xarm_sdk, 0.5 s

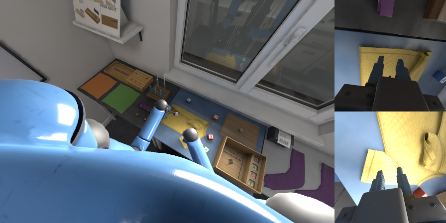R 350 -49 52, 25 -6 -97, 94 -21 26, 29. L 469 157 51, 25 -6 -97, 94 -22 26, 29. Base. Camera 92 21 838, 45 16 -88, 33 -94 0
right.set_servo_cartesian([350.0, -49.3, 51.6, 165.1, -0.1, 77.3])
right.set_gripper_position(266)
left.set_servo_cartesian([468.6, 157.4, 51.3, 165.0, 0.1, 77.0])
left.set_gripper_position(264)
base.move(0.0, 0.0, 0.0)

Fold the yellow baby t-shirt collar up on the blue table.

right.set_servo_cartesian([309.7, -41.0, 38.0, 179.4, 0.2, 77.3])
right.set_gripper_position(293)
left.set_servo_cartesian([428.6, 166.1, 38.1, 179.4, 0.3, 77.0])
left.set_gripper_position(291)
base.move(0.0, -0.1, 0.0)
